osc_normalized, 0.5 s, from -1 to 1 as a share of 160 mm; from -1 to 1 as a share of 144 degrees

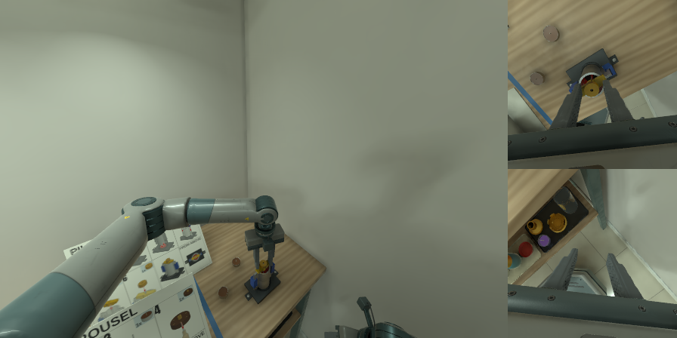R 407 -259 782, 34 16 -93, -11 -97 -21, 56. L 561 -7 939, 0 0 -100, 33 -94 1, 41. Base. Camera 147 4 1549, 89 5 -45, 6 -100 0

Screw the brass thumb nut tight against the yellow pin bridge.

[0.000, 0.000, 0.000, 0.000, 0.000, 0.000, 0.13, 0.001, 0.001, 0.001, 0.000, 0.001, 0.140, 0.98, 0.000, 0.000, 0.000]
